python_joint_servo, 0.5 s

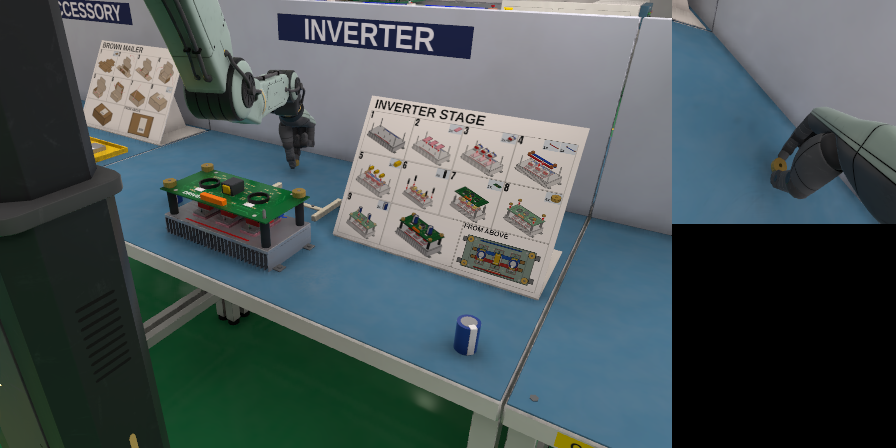R joints -21 25 60 -2 -46 2, 706 257 35, 4 1 -100, 94 33 4, 9, tips 19 35 149, 22 73 150, 8 53 79, -13 49 71. Torso joints 763. Base. Camera -330 -539 517, 75 48 -46, 54 -84 0
arm.servo_j([-0.367, 0.441, 1.045, -0.029, -0.803, 0.043])
arm.gripper.move(0.009)
arm.move_thumb(0.019, 0.035, 0.149)
arm.move_index(0.022, 0.073, 0.150)
arm.move_middle(0.008, 0.053, 0.079)
arm.move_ring(-0.013, 0.049, 0.071)
torso.move(0.763)
base.move(0.000, 0.000, 0.000)

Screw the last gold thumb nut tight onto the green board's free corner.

arm.servo_j([-0.298, 0.208, 1.540, -0.043, -1.059, 0.065])
arm.gripper.move(0.000)
arm.move_thumb(0.021, 0.047, 0.146)
arm.move_index(0.023, 0.061, 0.147)
arm.move_middle(0.008, 0.054, 0.076)
arm.move_ring(-0.013, 0.051, 0.067)
